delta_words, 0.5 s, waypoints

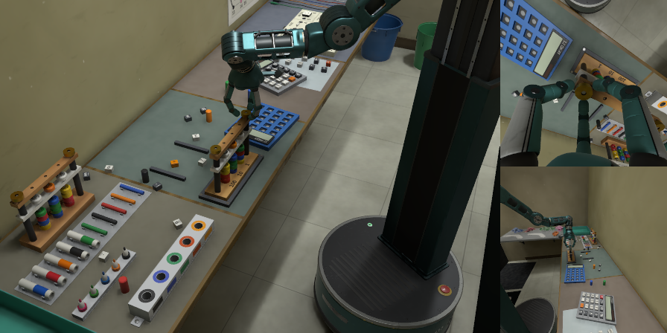R -9 831 1265, 0 100 0, -41 0 -91, 34, tips 0 -26 152, 22 13 152, -22 13 152. Base. Camera 1008, 0 63 77, 100 0 0

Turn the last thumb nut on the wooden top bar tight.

R up 3 ccw 39 open 1t500499500i500500500m499500500 B500500500
